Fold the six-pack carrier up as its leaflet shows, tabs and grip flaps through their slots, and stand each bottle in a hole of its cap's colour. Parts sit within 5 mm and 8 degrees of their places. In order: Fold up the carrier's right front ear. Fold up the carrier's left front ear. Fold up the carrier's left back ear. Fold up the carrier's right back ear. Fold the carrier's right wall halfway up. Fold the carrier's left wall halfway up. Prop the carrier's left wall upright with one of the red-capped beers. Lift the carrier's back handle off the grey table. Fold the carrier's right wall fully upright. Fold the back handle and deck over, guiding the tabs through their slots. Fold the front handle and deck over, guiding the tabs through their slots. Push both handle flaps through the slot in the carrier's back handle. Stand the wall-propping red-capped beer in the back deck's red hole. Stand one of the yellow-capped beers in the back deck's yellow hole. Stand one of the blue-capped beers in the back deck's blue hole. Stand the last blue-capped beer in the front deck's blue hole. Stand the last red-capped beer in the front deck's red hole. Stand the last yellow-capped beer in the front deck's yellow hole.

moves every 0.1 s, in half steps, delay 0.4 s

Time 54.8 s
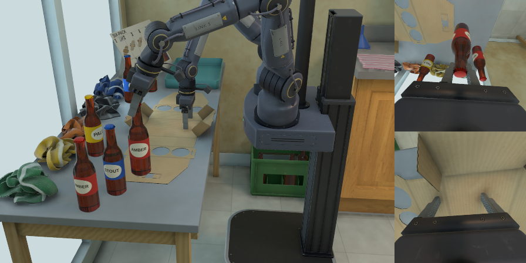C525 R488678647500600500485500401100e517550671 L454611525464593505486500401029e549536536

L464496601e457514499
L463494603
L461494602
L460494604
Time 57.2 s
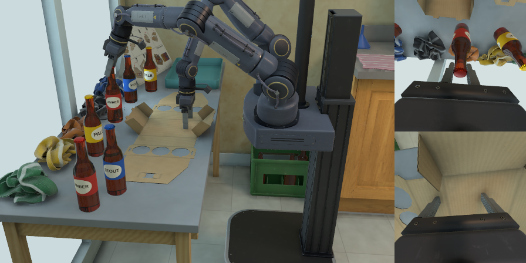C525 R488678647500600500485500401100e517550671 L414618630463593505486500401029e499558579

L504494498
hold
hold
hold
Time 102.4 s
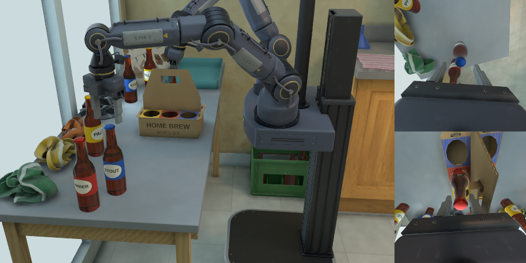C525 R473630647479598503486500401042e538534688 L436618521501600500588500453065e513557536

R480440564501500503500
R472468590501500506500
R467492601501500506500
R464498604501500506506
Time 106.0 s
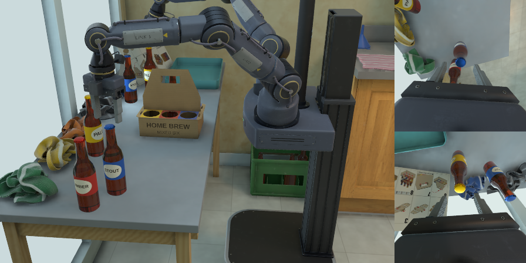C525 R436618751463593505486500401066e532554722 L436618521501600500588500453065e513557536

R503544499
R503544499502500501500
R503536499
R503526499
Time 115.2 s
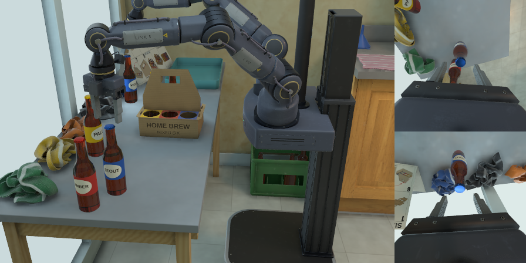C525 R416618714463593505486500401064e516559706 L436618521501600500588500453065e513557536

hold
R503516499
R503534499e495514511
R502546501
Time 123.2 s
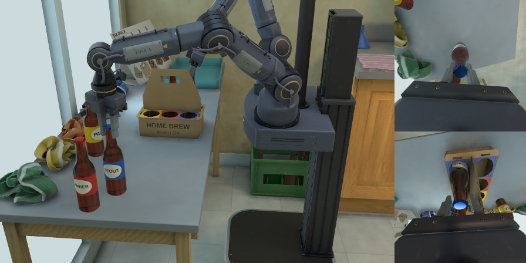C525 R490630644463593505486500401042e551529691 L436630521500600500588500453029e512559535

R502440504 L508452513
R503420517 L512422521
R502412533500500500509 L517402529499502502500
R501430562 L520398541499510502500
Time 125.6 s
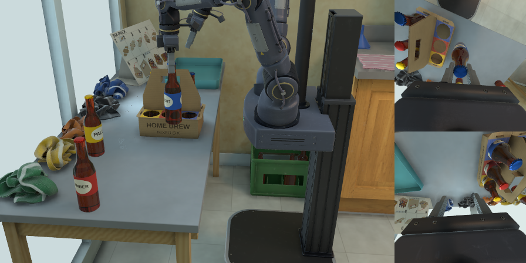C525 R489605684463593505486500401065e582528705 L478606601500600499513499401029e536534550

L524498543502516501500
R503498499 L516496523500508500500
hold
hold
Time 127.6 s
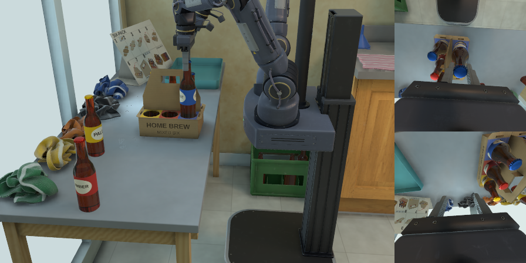C525 R489605684463593505486500401065e582528705 L489613622500600500487500401029e529535557

L503526499500500500513
L503512499500500500500
hold
hold
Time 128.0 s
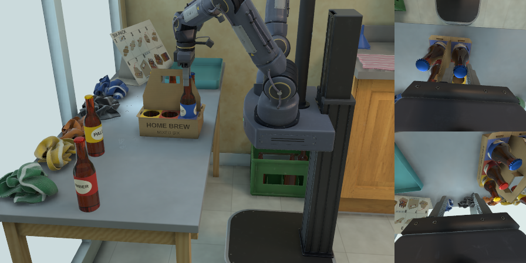C525 R489605684463593505486500401065e582528705 L489628623500600501486500401029e524537559

hold
hold
L501494498
L501466498
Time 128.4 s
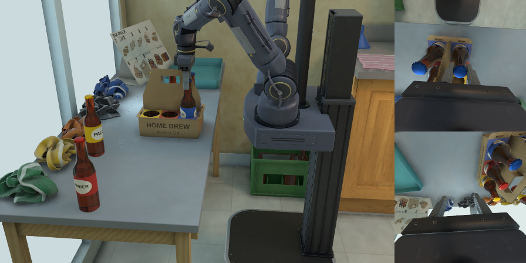C525 R489605684463593505486500401065e582528705 L489630623500600500486500401037e522539559

L501434496
L493412483501500503500
L482412463499498504500
L465438434499496504500
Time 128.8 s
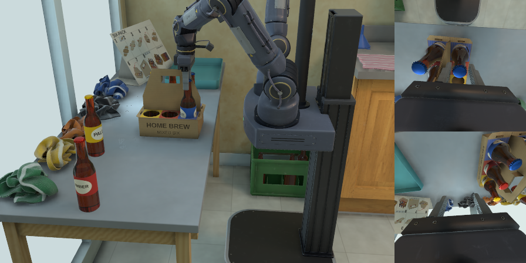C525 R489605684463593505486500401065e582528705 L489629622500600500486500401042e522539559

L453474414500496507500
L443494400499496509500
L445498401499496509503
L445500401500496510500
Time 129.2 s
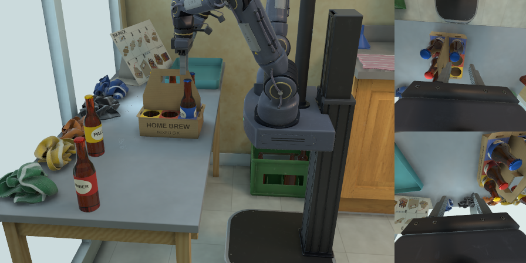C525 R489605684463593505486500401065e582528705 L486612617498600500487500401042e530535555

L444500398500496510506e517506473
L446502399499496509500e508508474
L445502401499496509505
L445500404500496510500
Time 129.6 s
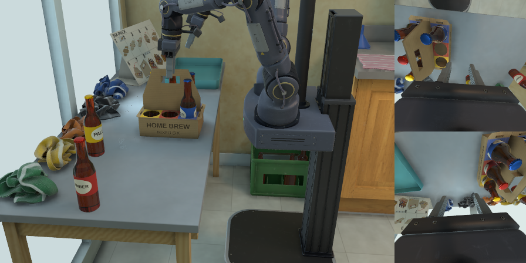C525 R489605684463593505486500401065e582528705 L474610597492600500490500400042e537534549

L446500402500496510503
L445500401500496510500
L445500401499496509504
L445500404499496509500
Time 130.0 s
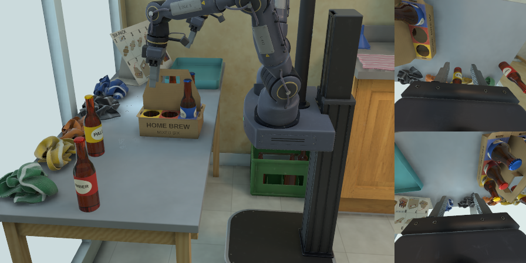C525 R489605684463593505486500401065e582528705 L463611579487599500493499400051e539535544

L446500402500496510503
L445502401500496510500
L445500401500496510503
L445500404498496510500e467538470
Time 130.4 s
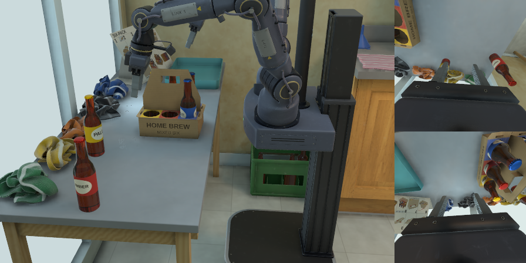C525 R489605684463593505486500401065e582528705 L450611555480598500496499400058e537537540

L446500402498496510500
L448502403500496510500
L447504405500494510500
L447514408500494510500
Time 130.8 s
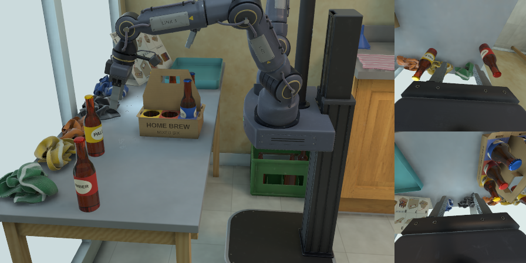C525 R489605683463593505486500401065e582528705 L437612535473596500498500400064e532543535

L452520415499496509500
L462524432499498509500
L473520452498498506500
L485510475
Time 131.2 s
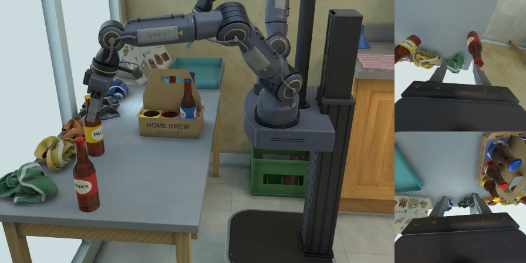C525 R489605683463593505486500401065e582528705 L425613514467594500502500400064e523553529

hold
L502496501
hold
R502500501 L502500501
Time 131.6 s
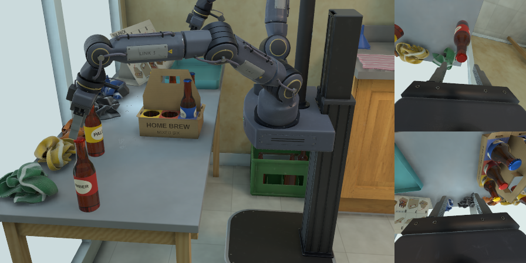C525 R489605683463593505486500401065e582528705 L418618500463593499504500400064e515565526

L501514503
L502530504
L503540502
L503542502
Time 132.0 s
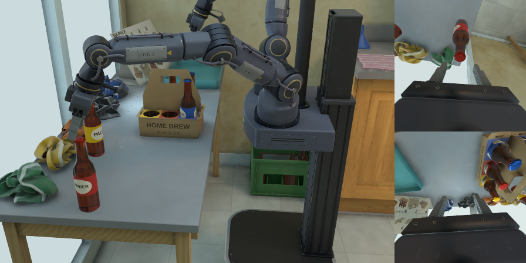C525 R489605683463593505486500401065e582528705 L417618500463593499504500400064e514566526

L503536502
L503526502
L503512502
hold
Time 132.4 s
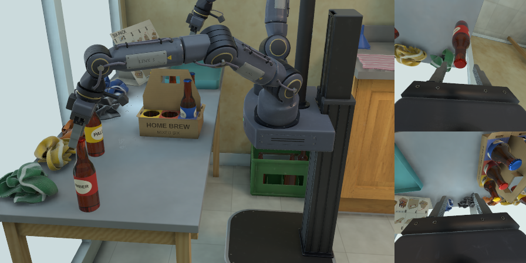C525 R489605683463593505486500401065e582528705 L417625500463593498504500400064e514567525

hold
L502496501501500503460
L502496501501500503460
L503498502500500500460
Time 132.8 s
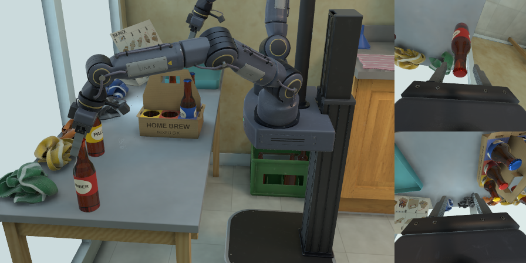C525 R489605683463593505486500401065e582528705 L417630501463593498504500400064e514568524

hold
L502498501
L502496501500500500460
L502498501500500500464
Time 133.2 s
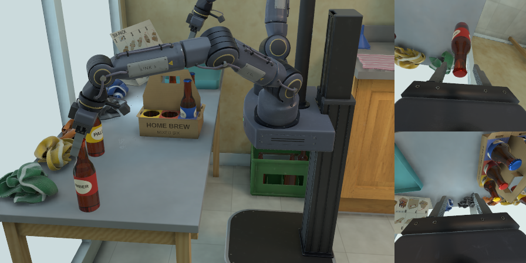C525 R489605683463593505486500401065e582528705 L417630501462592499504500400064e515567524

hold
hold
hold
L503494502
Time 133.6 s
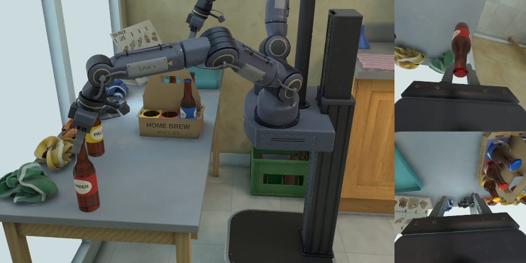C525 R489605683463593505486500401065e582528705 L417630501462593499504500400029e514568524

L504474508
L507448515
L511414522
L517394531
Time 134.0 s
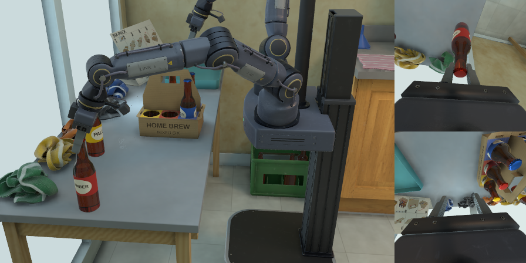C525 R489605683463593505486500401065e582528705 L417630501462593499504500400029e514568524

L522398549e526454518
L527414567499502502500e535448517
L534446587500504500500e545442519
L541472599502504501500e550442523
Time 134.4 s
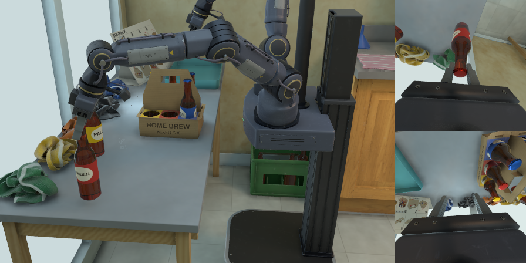C525 R489605683463593505486500401065e582528705 L419619504463593499504500400029e516563526

L545492607502506501500
L546496605
L545496604501504498500
L545496607501504498500
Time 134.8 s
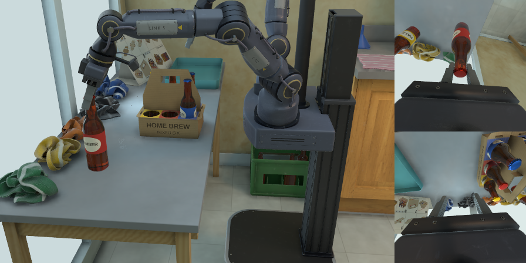C525 R489605683463593505486500401065e582528705 L425605519462593499502500400029e523552530

L545496607500506500500
L545498604
L545498607498504499500
L544496606501506498500
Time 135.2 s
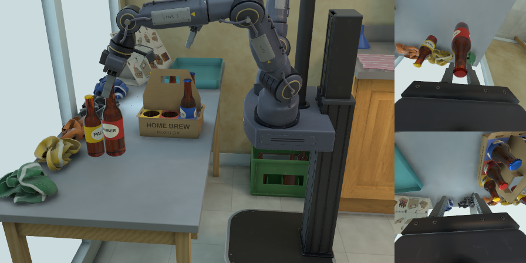C525 R489605683463593505486500401065e582528705 L434605540462592501499500400029e533542535

L545496607501506498500
L545498604500504500500
L545498607500504500500
L545498607502504501500e493496514
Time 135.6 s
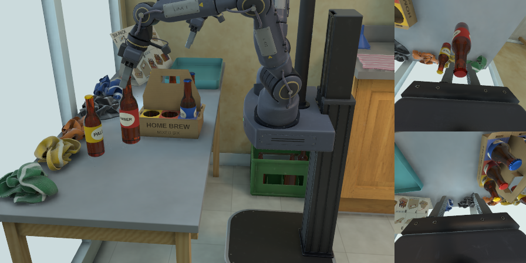C525 R489605683463593505486500401065e582528705 L443605563462593501496499400029e539536541

L544498606500506500500
L545498604
L545498607501504498500
L544498606503504499500
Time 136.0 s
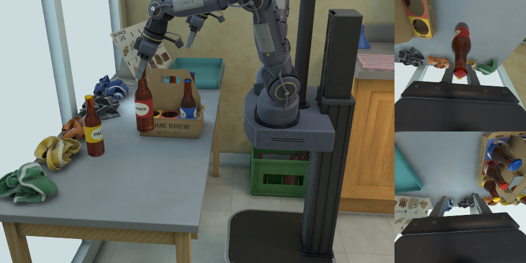C525 R489605684463593505486500401065e582528705 L452606585462593502493500400029e541533545

L540498596502506501500
L537498584
L533498569500504500500
L522496549
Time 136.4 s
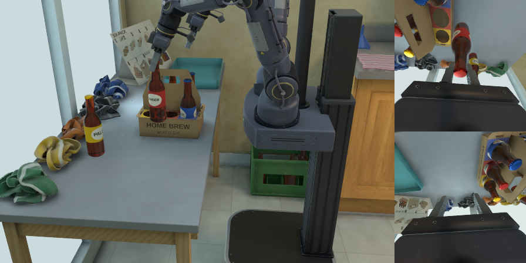C525 R489605684463593505486500401065e582528705 L461606607463593503490500401029e537533550

L512496525
hold
L504496498
hold
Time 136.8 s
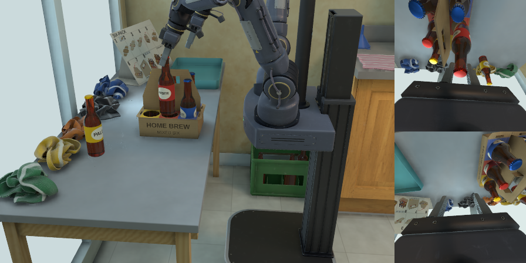C525 R489605684463593505486500401065e582528705 L467607623462593505487500401029e532533557

hold
hold
L503500499
L503508499
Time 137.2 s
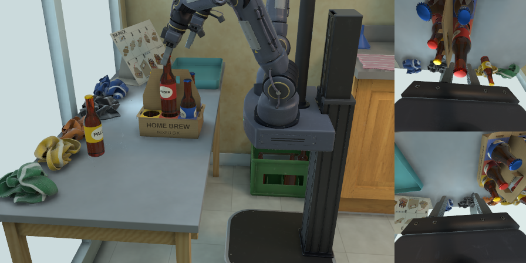C525 R489605684463593505486500401065e582528705 L468607625462593505487500401029e531533558

L504520498
L504530498
L502552497
L501568498e468516507
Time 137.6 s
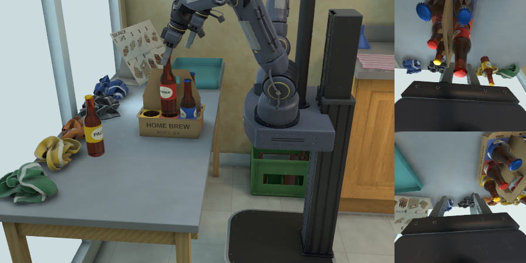C525 R489605684463593505486500401065e582528705 L468607625462592505487500401029e531533558

L503568499
L503556499
L504538501
L503526499499500497513
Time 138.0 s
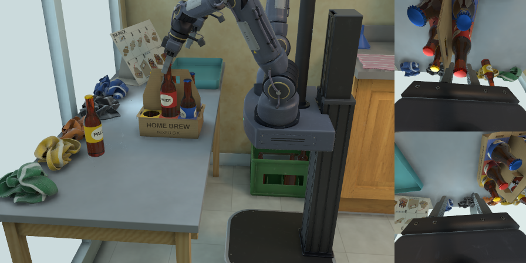C525 R489605684463593505486500401065e582528705 L468617625462592505487500401029e529534559

L503512499
L501502498500500500500
hold
L504494498
